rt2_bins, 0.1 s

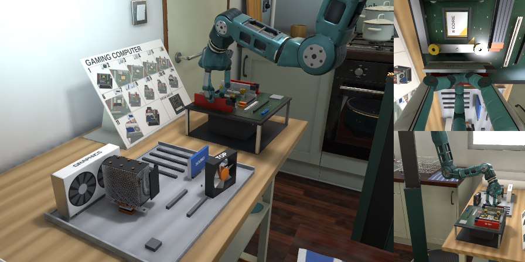R 372 -277 143, 1 0 -100, -45 89 -1, 0, tips 0 -5 148, 5 3 151, -12 7 152. Base. Camera 434 757 488, -1 -91 -41, -100 1 0

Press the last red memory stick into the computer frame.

0 128 128 132 128 128 128 189 128 128 128 128 128 128 128 128 128 128 128 128
